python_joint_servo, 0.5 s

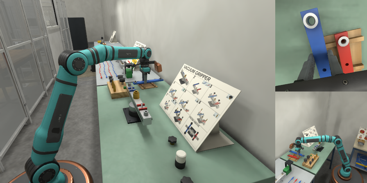R joints -7 23 75 0 82 27, 879 102 60, -1 0 -100, 34 94 0, 30. Camera 89 -813 513, 56 72 -41, 78 -62 -2
arm.servo_j([-0.124, 0.397, 1.314, 0.000, 1.432, 0.476])
arm.gripper.move(0.030)

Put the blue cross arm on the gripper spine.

arm.servo_j([-0.076, 0.232, 1.377, -0.001, 1.527, 0.455])
arm.gripper.move(0.000)
